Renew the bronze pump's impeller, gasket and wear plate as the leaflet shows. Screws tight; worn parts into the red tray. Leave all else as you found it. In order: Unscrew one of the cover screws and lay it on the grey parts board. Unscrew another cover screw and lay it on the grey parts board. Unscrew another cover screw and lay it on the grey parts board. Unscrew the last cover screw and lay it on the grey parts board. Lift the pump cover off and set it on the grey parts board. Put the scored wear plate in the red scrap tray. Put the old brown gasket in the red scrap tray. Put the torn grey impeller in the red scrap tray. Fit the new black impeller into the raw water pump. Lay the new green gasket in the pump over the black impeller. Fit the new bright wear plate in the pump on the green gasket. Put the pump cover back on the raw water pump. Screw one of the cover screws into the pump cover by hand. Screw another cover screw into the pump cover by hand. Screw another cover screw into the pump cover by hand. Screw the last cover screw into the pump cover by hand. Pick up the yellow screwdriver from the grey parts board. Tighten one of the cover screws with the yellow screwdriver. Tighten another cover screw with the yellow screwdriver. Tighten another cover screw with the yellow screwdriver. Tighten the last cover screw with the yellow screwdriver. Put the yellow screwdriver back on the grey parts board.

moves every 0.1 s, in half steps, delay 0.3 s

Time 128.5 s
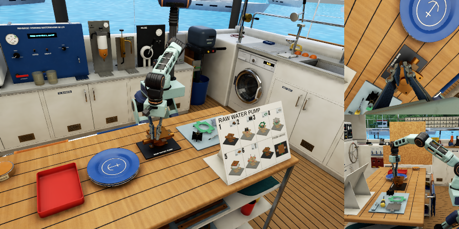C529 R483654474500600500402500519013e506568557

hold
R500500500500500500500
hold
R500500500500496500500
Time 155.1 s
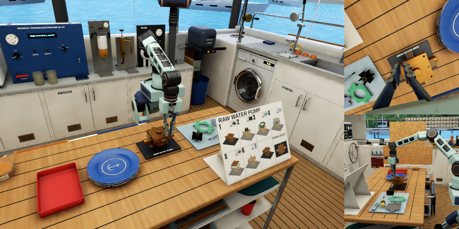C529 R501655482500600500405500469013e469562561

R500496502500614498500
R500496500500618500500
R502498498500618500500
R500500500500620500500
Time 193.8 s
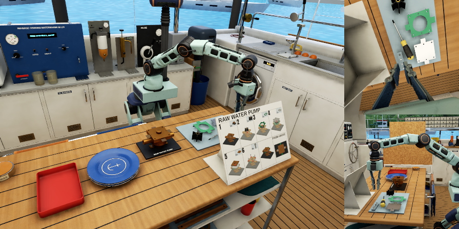C529 R594644519500600500454500589016e519569566

B497464500
B497463500
B497461500
B497461499
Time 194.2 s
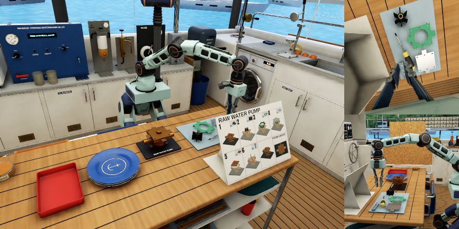C529 R580644513500600500454500589016e506569560

B497461499
B497461500
B497461500
B497462500
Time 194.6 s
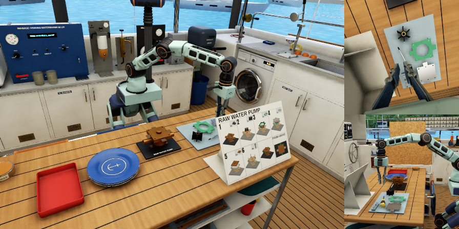C529 R564644506500600500454500589016e490569554

B497462500
B497462500
B497465500
B497466500
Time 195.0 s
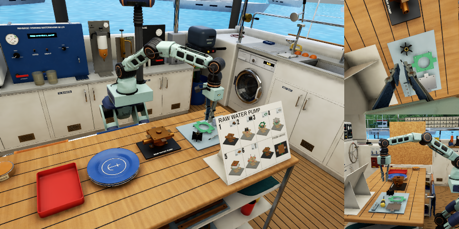C529 R549644500500600500454500589016e475569547

B497468500
B498470500
B498473500
R502500500 B498476500
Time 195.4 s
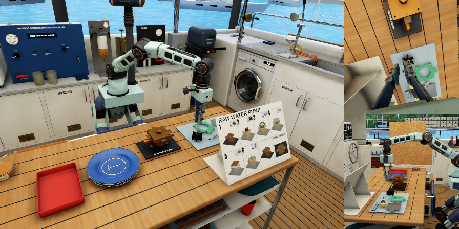C529 R535644494500600500454500589016e461569541

B498478500
B499481500
B499484500
B499487500
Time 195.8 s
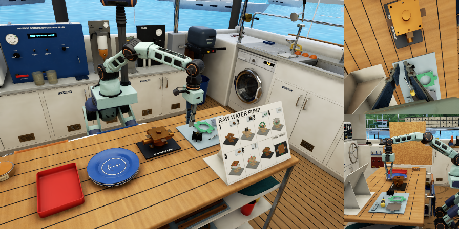C529 R525644490500600500454500589016e451569537

B499490500
B499493500
hold
hold
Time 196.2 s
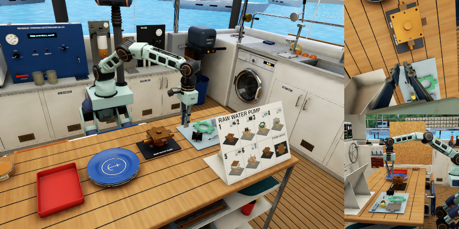C529 R519644487500600500454500589016e445569534

hold
hold
hold
R484482499
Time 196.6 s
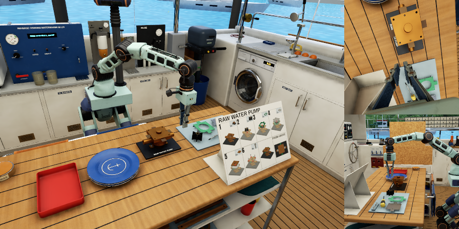C529 R519644487500600500454500589016e445569534

R464468500500500500534
R430478499
R402504498
R388516497
R394520499
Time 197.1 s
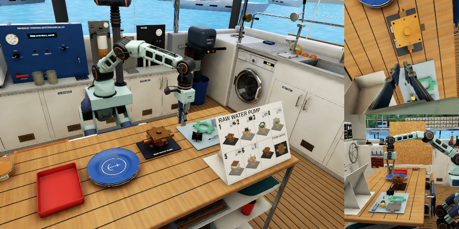C529 R513640487500600500454500589023e437562535

R426530501
R462534500
R486524499
hold
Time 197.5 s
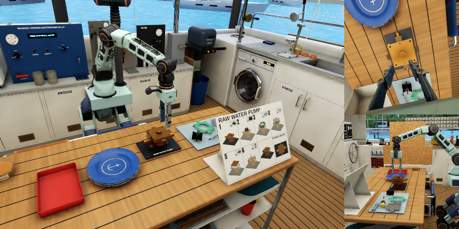C529 R490644487501600500454501589050e422550538

hold
hold
R502512500
R502524498
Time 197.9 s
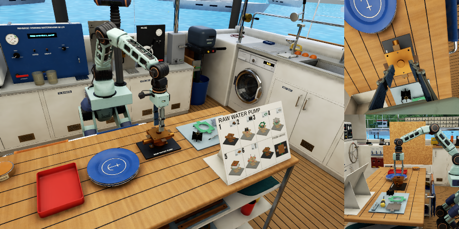C529 R487648487500600500454500589050e421550538

R502528498
R502522498
R502514498
R500506500
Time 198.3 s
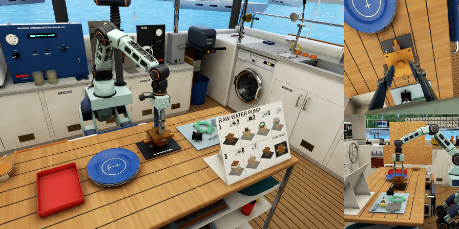C529 R488651486500600500454500589050e422552537

hold
hold
hold
R500500500500500500460
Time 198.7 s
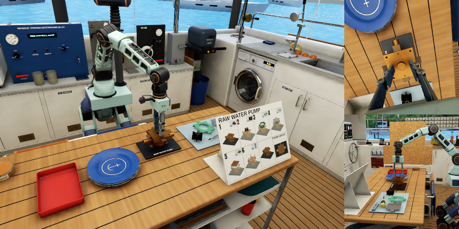C529 R488653486500600500454500589050e423552536

R500500500500500500460
R500500500500500500460
R500500500500500500460
R500500500500500500467
hold
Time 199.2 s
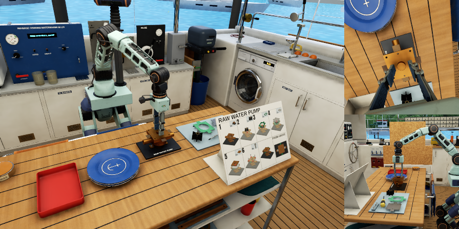C529 R488653486500600500454500589033e423552536

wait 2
R500488500
R502474502
R519460517
R539458538
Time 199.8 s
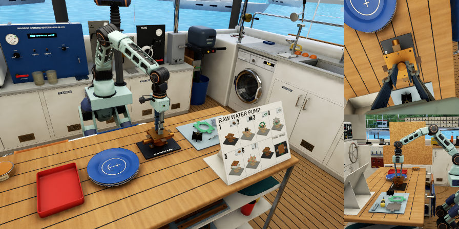C529 R488653486500600500454500589027e423552536

R564472564
R582488583
R590496590
R592496590
